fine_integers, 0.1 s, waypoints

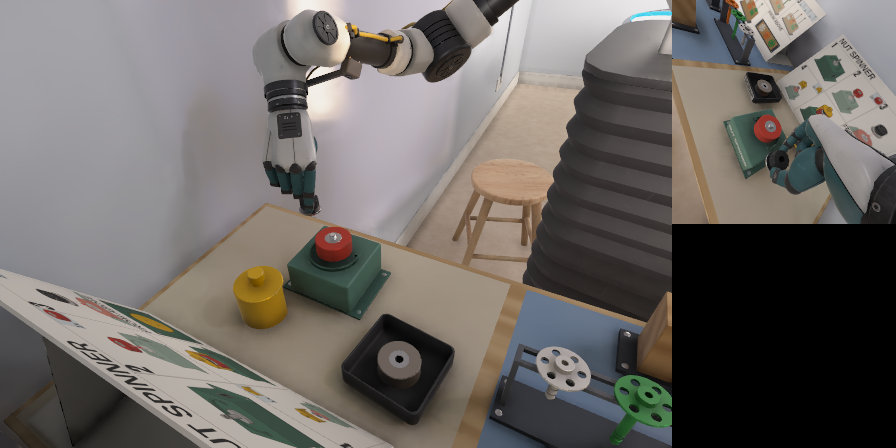R 507 -408 127, 0 0 -100, 71 70 0, 15, tips 16 24 124, 15 63 125, 7 45 63, -10 42 56, -22 42 51. Base. Camera 861 -9 486, -57 -55 -61, -65 76 -8
50660,-40806,12687,-12087,-28991,-20,1471,1564,2449,12432,1512,6317,12547,684,4522,6298,-999,4223,5612,-2182,4183,5079,0,0,0

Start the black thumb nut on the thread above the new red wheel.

51489,-38331,14507,-7453,-30499,-48,20,1631,4332,11947,1833,4444,11962,680,4530,6300,-957,4109,5717,-2144,4185,5066,-5,-18,0
